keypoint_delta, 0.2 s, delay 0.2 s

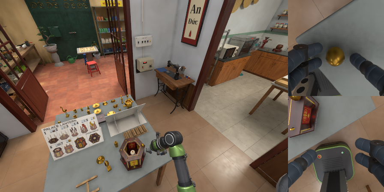R 81 745 356, 0 99 17, 100 0 2, 53, tips 0 -36 145, 12 35 146, -12 34 146. L -593 1020 61, 0 100 0, 17 0 99, 38, tips 0 28 145, 12 -27 146, -12 -27 146. Base. Head -6 38. Camera 1841, 0 61 79, 100 0 0

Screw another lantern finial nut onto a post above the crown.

R500500500496500500505500500i500500500m500500500 L500500500499500490502500511t500494500i500506500m500506500 B500500500
